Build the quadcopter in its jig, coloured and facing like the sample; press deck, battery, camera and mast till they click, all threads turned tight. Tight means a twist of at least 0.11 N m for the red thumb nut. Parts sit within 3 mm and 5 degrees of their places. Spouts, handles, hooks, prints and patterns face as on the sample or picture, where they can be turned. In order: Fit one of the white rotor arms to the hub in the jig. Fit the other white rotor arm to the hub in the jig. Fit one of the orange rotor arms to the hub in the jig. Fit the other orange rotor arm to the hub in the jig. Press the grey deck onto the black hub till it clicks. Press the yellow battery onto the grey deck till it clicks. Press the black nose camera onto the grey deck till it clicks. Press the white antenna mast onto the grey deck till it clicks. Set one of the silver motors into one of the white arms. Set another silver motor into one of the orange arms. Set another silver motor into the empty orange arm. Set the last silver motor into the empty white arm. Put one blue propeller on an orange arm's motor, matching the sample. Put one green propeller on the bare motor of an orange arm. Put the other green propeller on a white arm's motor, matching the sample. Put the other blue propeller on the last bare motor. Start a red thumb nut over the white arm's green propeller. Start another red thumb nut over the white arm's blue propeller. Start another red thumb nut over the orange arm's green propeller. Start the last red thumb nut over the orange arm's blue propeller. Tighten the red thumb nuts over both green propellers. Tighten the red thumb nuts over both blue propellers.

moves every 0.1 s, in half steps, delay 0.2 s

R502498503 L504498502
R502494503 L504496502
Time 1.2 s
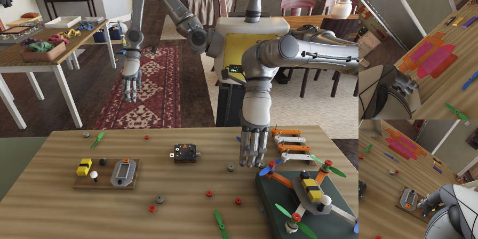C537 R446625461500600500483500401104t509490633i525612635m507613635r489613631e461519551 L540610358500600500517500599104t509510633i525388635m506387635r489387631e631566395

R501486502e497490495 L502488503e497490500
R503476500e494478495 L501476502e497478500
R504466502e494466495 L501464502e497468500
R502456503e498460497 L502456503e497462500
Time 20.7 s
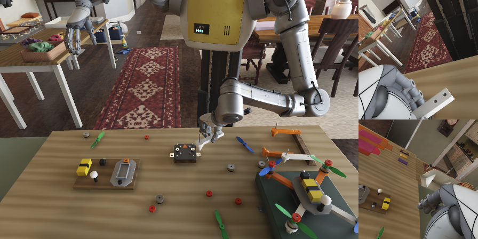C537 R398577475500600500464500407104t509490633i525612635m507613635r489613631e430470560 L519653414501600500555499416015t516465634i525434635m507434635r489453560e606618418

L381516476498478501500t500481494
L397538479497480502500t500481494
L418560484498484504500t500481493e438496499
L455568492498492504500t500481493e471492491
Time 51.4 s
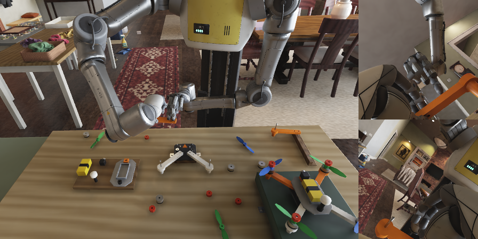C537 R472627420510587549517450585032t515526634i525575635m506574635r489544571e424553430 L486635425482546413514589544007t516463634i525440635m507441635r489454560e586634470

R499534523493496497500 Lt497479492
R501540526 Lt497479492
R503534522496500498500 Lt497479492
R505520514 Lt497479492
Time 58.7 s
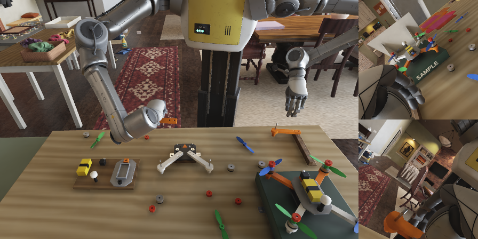C537 R473635425511588546515453587015t516533634i526563635m506564635r488546560e423558433 L619645449499600497508503600032t515474634i525426635m507425635r489457571e686540458

Rt501521493
Rt501521493
Rt501521493
Rt501521493
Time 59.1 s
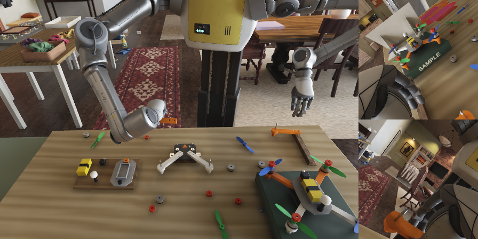C537 R473635425511588546515453587015t516533634i526564635m506564635r488546560e423558433 L622646450500600500508500600032t515474634i525426635m507425635r489457571e686538457

Rt501521493
Rt501521493 L495500503
Rt501521493
Rt501521493 L498498504
Rt501521493
Rt501521493
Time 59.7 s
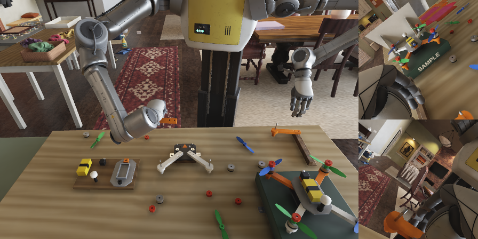C537 R473635425511588546515453587015t516533634i526563635m506564635r488546560e423558433 L622646450500600500508500600032t515474634i525426635m507425635r489457571e686539457

R500504507497504500500t501521493
R506516515490514502500t501521493
R512532528480528507500t501521493
R520548539469540512500t501521493
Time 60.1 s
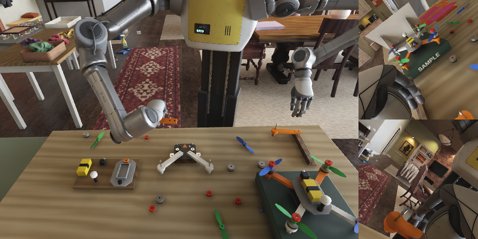C537 R473637426512590542520456588015t516533634i526563635m506564635r488546560e421558434 L622646450500600500508500600032t515474634i525426635m507425635r489457571e686539457

R526560548464550518500t501521493
R530566553463558521500t501521493
R530572550466556521500t501521493
R528580539474544518500t501521493
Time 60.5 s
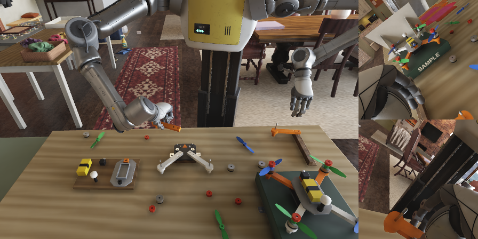C537 R478648433510598519549478585015t516533634i526564635m506564635r488546560e412558443 L622646450500600500508500600032t515474634i525426635m507425635r489457571e686539457

R520582525482532513500t501521493
R509570513492516506500t501521493e511534505
R502548506t501521493
R498522504t501521493
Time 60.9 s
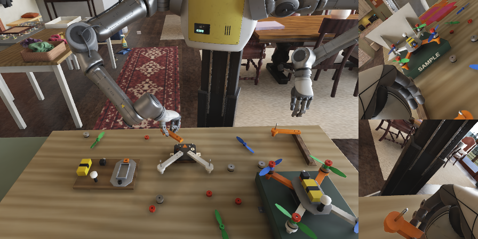C537 R483667439500600501573499568015t516533634i526564635m506564635r488546560e408565450 L622646450500600500508500600032t515474634i525426635m507425635r489457571e686539457

Rt501521493
Rt501521493
Rt501521493
Rt501521493
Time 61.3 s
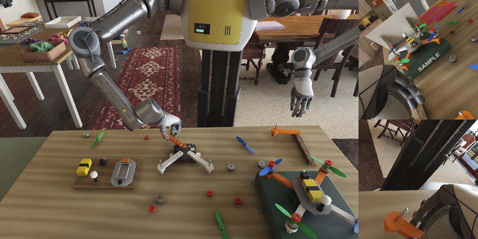C537 R483670439500600501573499568015t516533634i526564635m506564635r488546560e409567450 L622646450500600500508500600032t515474634i525426635m507425635r489457571e686539457

Rt501521493
Rt501521493
R498500501t501521493
Rt501521493
Rt501521493
Rt501521493i497490496
Rt501521493
R498504501498500501500t501521493
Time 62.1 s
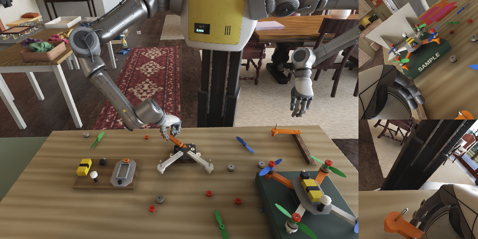C537 R483670439500600500573499568015t516533634i526564635m506564635r488546560e409567450 L622646450500600500508500600032t515474634i525426635m507425635r489457571e686539457

R498510501t501521492
R500512503t501521493
R500512503t501521493
R498512501t501521493
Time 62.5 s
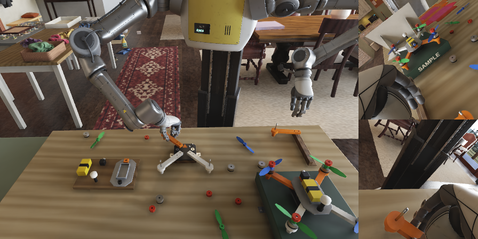C537 R483671439500600500573500568015t516533634i525564635m506564635r488546560e409568450 L622646450500600500508500600032t515474634i525426635m507425635r489457571e686539457

R498512501t501521493
R500508503t501521493
Rt501521493i499490497
Rt501521493
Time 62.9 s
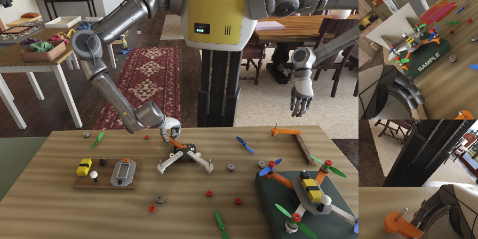C537 R483674439500600500573500568015t516533634i525564635m506564635r488546560e410570450 L622646450500600500508500600032t515474634i525426635m507425635r489457571e686539457

Rt500521493
Rt500518494i499492497m500491496 L498500501
Rt500508498i499497499m500496499 L498520501
Rt500499500i500501500m499500500 L500546503
Rm500501500 L500560503
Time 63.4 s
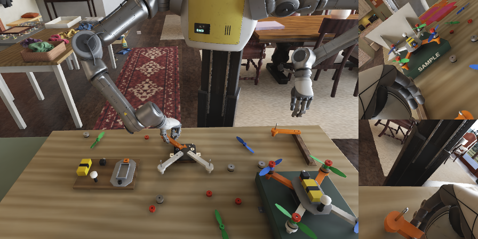C537 R483674439500600500573500568015t516533634i525564635m507564635r488546560e410570450 L622646450500600500508500600032t515474634i525426635m507425635r489457571e686539457

Ri500501500 L498562501
Rt500500499i500501500m500501500 L498542501
Rt500498500i500503500m500502500
Rt499494500i500507500m500508500r500499502
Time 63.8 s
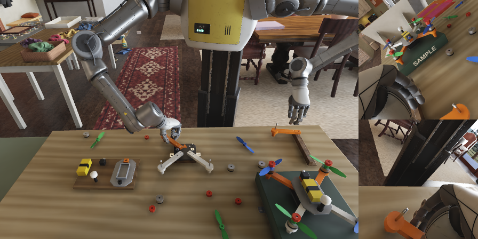C537 R483675439500600500573500568018t515531634i525565636m507565635r488546560e410570450 L622660450500600500508500600032t515474634i525426635m507425635r489457571e685551462

R500498503t499494500i500508500m500508500r500499506
R500478503t499497500r501497507
R500452503t500501500m500502500r501498507
R496424501500502500500r501499505
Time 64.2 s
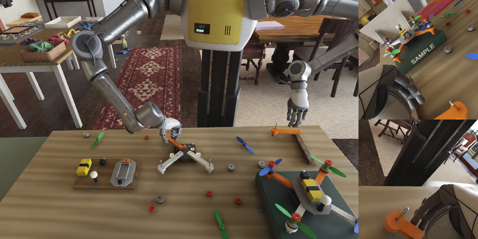C537 R483674439500600500573500568031t514526634i525573636m506573635r488545564e410569450 L621660450500600500508500600032t515474634i525426635m507425635r489457571e685551462

R488402501500506500500
R460402499500514500500r500500502
R426416496502526499500 L498498504
R399440492502534499500
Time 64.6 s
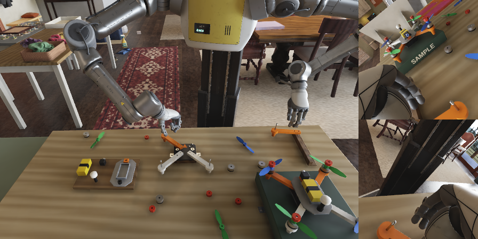C537 R481657438500600499575501566031t515527634i525574636m506574635r490543570e402555453 L622660450500600500508500600032t515474634i525426635m507425635r489457571e685551462

R387458492502540499500
R381468491500542500500
R382468488500542500500
R383468490500542500500
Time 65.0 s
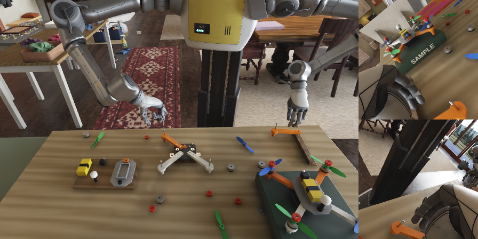C537 R460644436500600500590500544031t515527634i525574636m507574635r489543571e389544473 L621660450500600500508500600032t515474634i525426635m507425635r489457571e685551463

R383468490500542500500
R383470490498542501500
R384470488498542501500
R387468489501540502500
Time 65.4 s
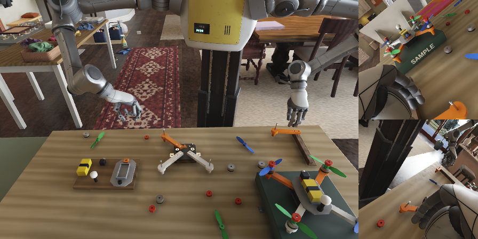C537 R434638433501600500599499514031t515527634i525574636m507574635r489543571e383538492 L621660450500600500508500600032t515474634i525426635m507425635r489457571e685551462

R390468489501540502500
R408474491498534501500e497480531 Le501500502
R433482496498524501500 Le500500490
R463488499500514503500
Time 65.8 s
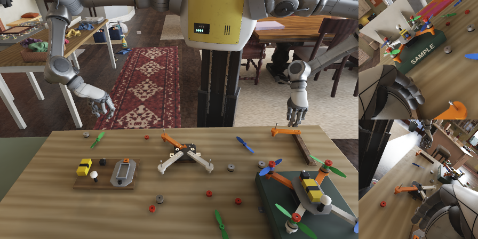C537 R410631431500600500599500483031t515527634i525574636m507574635r489543571e382533502 L621660450500600500508500600032t515474634i525426635m507425635r489457571e685551463

R487494499
hold
hold
hold
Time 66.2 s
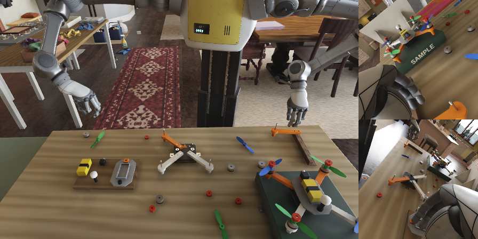C537 R403629430500600500597500475031t515527634i525574636m507574635r489543571e382532503 L621660450500600500508500600032t515474634i525426635m507425635r489457571e685551461

hold
R502500503 L501500502
R504500502 L503500500
R504498502
hold
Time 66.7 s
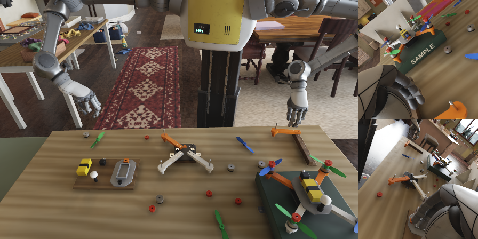C537 R403629430499600500597501475031t515527634i525574636m507574635r489543571e382532503 L621660450500600500508500600032t515474634i525426635m507425635r489457571e685551461

hold
L502516503498502501500
L503534505
L502548506500502500500
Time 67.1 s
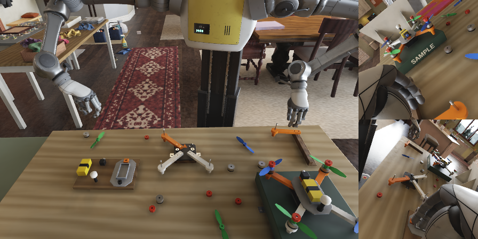C537 R403629430499600500597501475031t515527634i525574636m507574635r489543571e382532503 L622660450500600500508500600032t515474634i525426635m507425635r489457571e685552462

L502554506501502502500
L501548504
L501534504
L501518502
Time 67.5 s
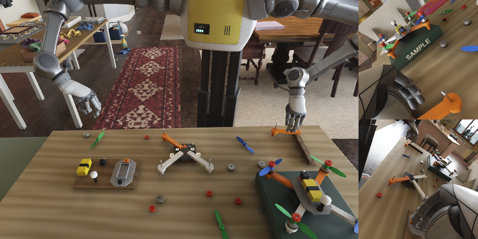C537 R403629430499600500597501475031t515527634i525574636m507574635r489543571e382532503 L622671451499600500510500600032t515474634i525426635m507425635r489457571e684560465

hold
hold
hold
Lt500497500i500502500m500504500
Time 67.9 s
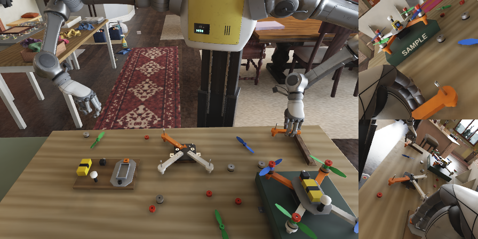C537 R403629430499600500597501475031t515527634i525574636m507574635r489543571e382532503 L622675451499600500510500600032t515474634i525426635m507425635r489457571e683562465

Lt501495500i500504500m500505500
Lm500505500
Lt501496500i500504500m500505500
Lt501497500i500504500m500505500
Lt501497500i500504500m500506500
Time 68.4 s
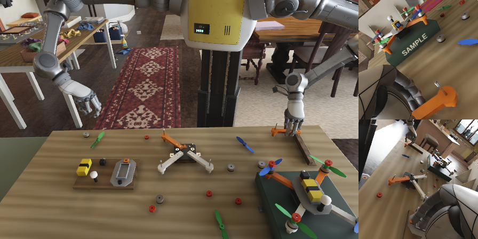C537 R403629430499600500597501475031t515527634i525574636m507574635r489543571e382532503 L622675451499600500510500600023t515469634i525429635m507431635r489457571e683562465

Lt501496500i500504500m500503499
Lt500501500i500504500m500500499
Li500504500
Lt501494499i500501500m500504499
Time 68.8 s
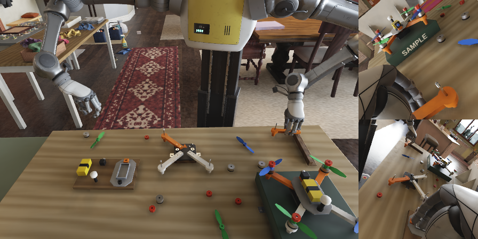C537 R403629430499600500597501475031t515527634i525574636m507574635r489543571e382532503 L622674451499600500510500600017t516468634i525434635m507434636r489457571e683562465

Lt502484496i499503498m499508498r500500498
Lt502477493i499507497m499510496r500500497
L501486502t502478492i498509496m499511495r500500497
L501462502t502479493i499510497m499512495r500500497
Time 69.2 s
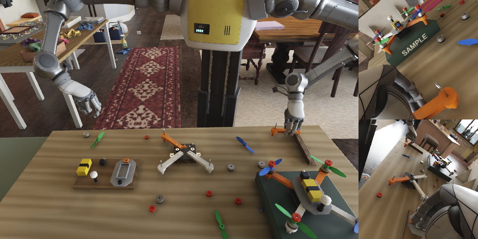C537 R403629430499600500597501475031t515527634i525574636m507574635r489543571e382532503 L622674451499600500510500600016t516466634i525434635m507435636r489457570e683562465

L483442500500510500500t502480493r500500497
L452432495500530500500t502480493r500500497
L420444490500548500500t502479493r500500497e497486458
L396468488500562500500t502479493r500499497
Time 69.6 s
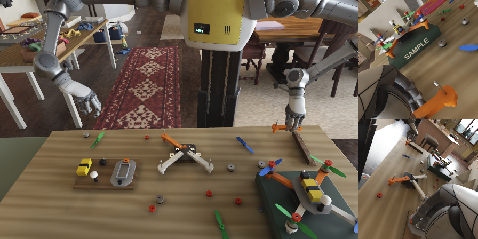C537 R403629430499600500597501475031t515527634i525574636m507574635r489543571e382532503 L619665450500600500516500599015t516466634i526435635m506435635r489456566e685555462

L384486484500570500500t502479493r500499497
L381494483501574502500t501479493
L379494485500574503500t501479493r500499498e471558435
L379494485500574503500t501479493e459562417
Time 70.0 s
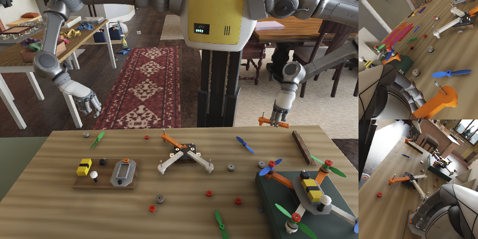C537 R403629430499600500597501475031t515527634i525574636m507574635r489543571e382532503 L596659447501600500559499581015t516466634i526435635m506435635r489456562e682562453

L378492483501574502500t501479493r500499499e443564398
L378492483501574502500t501480493r499498499e425560376
L378494483501574502500t501480493e403550355
L376492484503574500500t501480493e377534339
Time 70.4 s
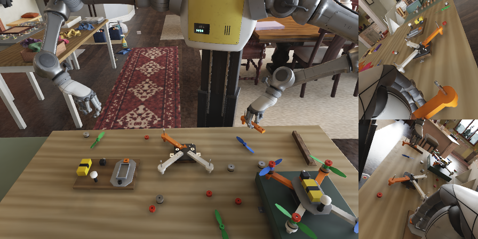C537 R403629430499600500597501475031t515527634i525574636m507574635r489543571e382532503 L571658444501600500592500539015t516466634i526435635m506435635r489454561e670576432

L378492486503574500500t501479493e354512331
L378492486503574500500t501479493e330486331
L379494485502574499500t501480493e306456338
L379494485502572499500t501480493e280424354
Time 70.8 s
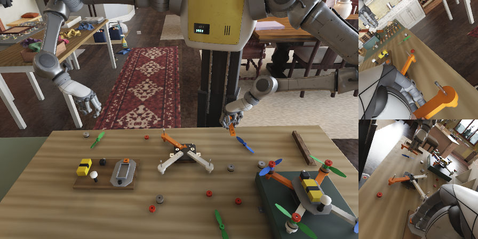C537 R403629430499600500597501475031t515527634i525574636m507574635r489543571e382532503 L544657440500600500599500484014t516466634i526435635m506435635r488453560e640580398

L389512485500566500500t501480493
L405540486500556500500t501480493
L435558492502540499500t501480493
L472560495t501480493
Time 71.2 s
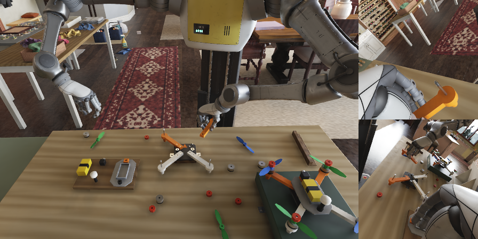C537 R403630430499600500597501475031t515527634i525574636m507574635r489543571e382532503 L522658437501600500582499442015t516466634i526435635m506435635r488453560e606569378

L498544497501504502500t501480493
L504520499t501480493
Lt501480493
L501500502t500480493
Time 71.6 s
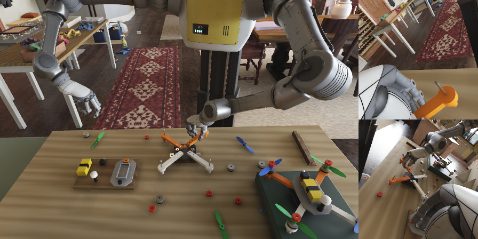C537 R403629430499600500597501475031t515527634i525574636m507574635r489543571e382531504 L514670436501600501570500428015t516466634i526435635m506435635r488453560e586568375

Lt500480493m500512494
L500502500500500503500t500480493
L502506499501502509500t500480493
L504510499504502509500t500479493i498509497
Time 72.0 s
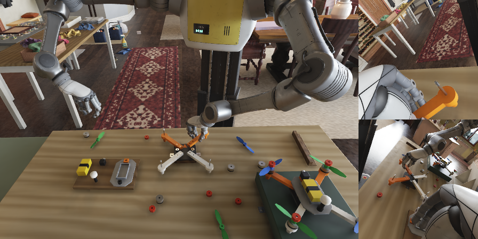C537 R403630430499600500597500475031t515527634i525574636m507574635r489543571e382532503 L513671436501600501570500428015t516466634i526435635m507436635r488453560e587569376

L504512499502502506500t500479493m499511495
L503512500t500479493
L501514502t500479493
L500512500t500479493
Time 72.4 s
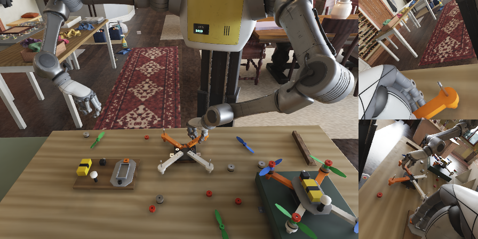C537 R403629430499600500597501475031t515527634i525574636m507574635r489543571e382532503 L513673436495600502569505427014t516466634i525435635m507436635r488453560e589572377

Lt500479493
L503502500t500479493
Lt500480493
Lt500480493
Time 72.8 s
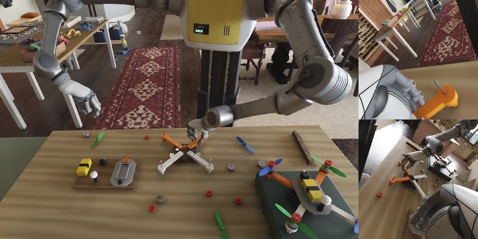C537 R403629430499600500597500475031t515527634i525574636m507574635r489543571e382532503 L513675436496600502569505427014t516466634i525435635m507436635r488453560e589573377

R506500498500490500500t499496500i500504500m500504500 Lt500490497i499505498m500506497
R511506492500474500500t499493500i500507500m500507500 Lt500500501i500501500m500501500
R519512482500454500500t499492500i500508500m500508500 Lt500501500i500499500m500499500
R524516476500434500500m500506500 Li500499500
R529518472501422502500 Lt500500499i500499500m500499500
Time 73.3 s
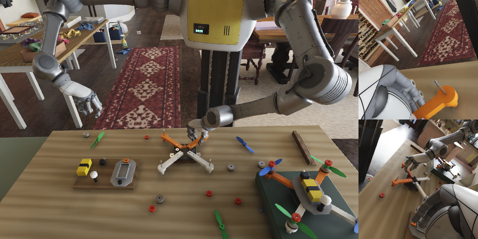C537 R404631429500600499599500488041t514523634i525579636m507579636r489543571e382534497 L513675436496600502569504427017t516468635i525435635m507435635r488453560e589573377

R531520471501418502500 Lt500501500i500498500m500499500
R533520470501416502500 Lt499504500i500494500m500494500
R532520473501416502500 Lt499506500i500493500m500491500r500502505
R532520473501416502500e545512397 L502484503t499504500m500493500r501503507
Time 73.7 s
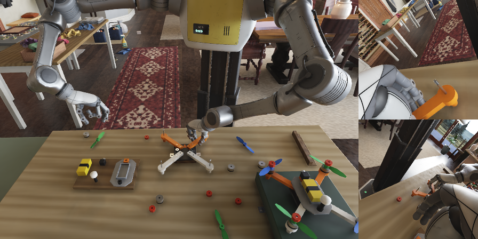C537 R410635422500600499590500544048t513519634i525583636m507583636r489543571e387541477 L513675435496600502569504427020t515469634i525432635m507433635r488453560e589573377

R531520471501416502500e549512402 L502460503t500501500m500497500r501503507
R531518471502416503500e552510410 L504432499r500501506
R532520473502414503500e553512416 L508404497502498499500r500501504
R533520470501414502500e555506422 L524400478502488499500r500500503
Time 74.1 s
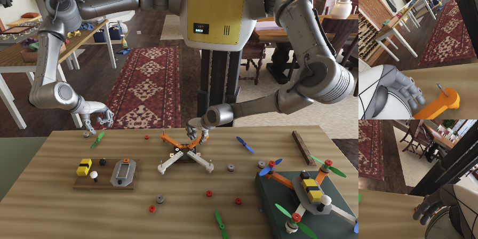C537 R416640416501600500547500588048t513519634i525583636m507583636r489543571e396543458 L513670436496600502569505428031t515473634i525426635m507426635r489456567e590567375

R532522473500416503500e554502430 L548418454499476498500
R534518471500416503500 L571438433499468498500
R534518471500416503500 L581460421500462500500
R532520473500416503500 L585474416500458500500
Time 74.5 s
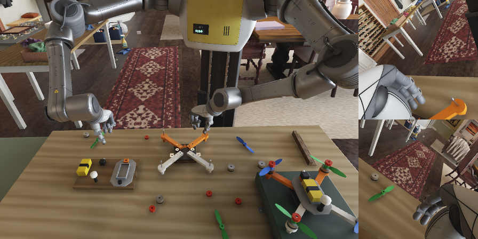C537 R422645410500600500485500599048t513519634i525583636m507583636r489543571e407543444 L520650428496600501577504436031t515472634i525426635m507426635r489456571e607553373

R531522471501416502500 L587476415499458498500
R529522472501416502500 L584476414499458498500
R528524473498416501500 L581476416500458497500
R528528473498416501500 L582476415500458497500
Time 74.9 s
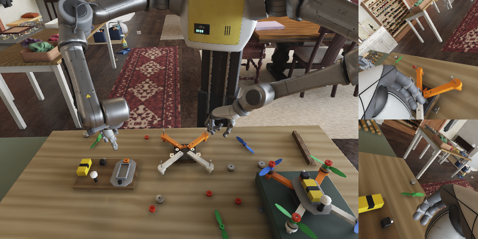C537 R429650403499600501430499571048t513519634i525583636m507583636r489543571e416542435 L538644410496600500593503463031t515473634i525426635m507426635r489456571e636545383

R528536473500418500500 L581476414499460498500
R524544478500432500500 L581476414499460498500
R514552488498456501500 L581476416499458498500
R507542495498476501500 L579476418499458498500
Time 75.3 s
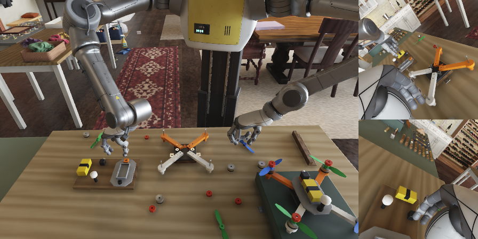C537 R435657396499600501402499518048t513519634i525583636m507583636r489543571e423542430 L556639391497600500600503493031t515473634i525426635m507426635r489456571e653535395

R501520502 L579476415499458496500
L578474416500460497500
R498500504 L577474419499460498500
L570478429499464498500
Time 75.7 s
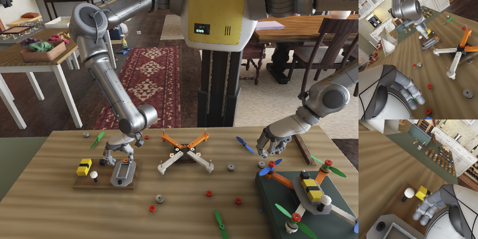C537 R436664395498600500400498502048t513519634i525583636m507583636r489543571e425546429 L574634371499600500597501524031t515473634i525426635m507426635r489456571e661527405

L554482445499472498500
L532488465499484498500
L512494486499492498500
hold
